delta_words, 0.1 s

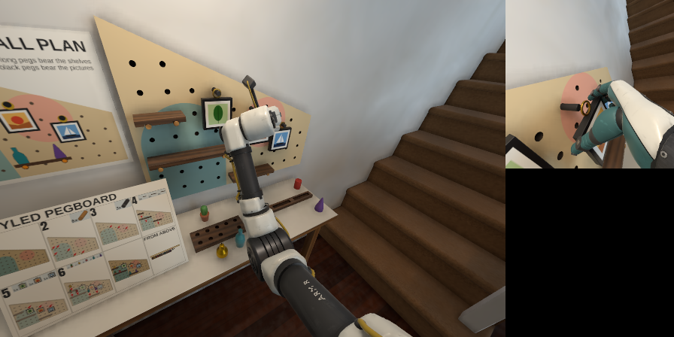R 30 213 650, -40 44 80, 85 -15 51, 92, tips 15 -9 124, 21 92 126, 4 105 125, -13 103 122, -27 93 108. Base. Head -30 27. Camera 645, 3 55 84, 100 -6 0

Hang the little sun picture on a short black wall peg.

R right 0 tipaway 0 close 17t499518503i500497500m501487500r500497501l500500500 B500500500 E500500
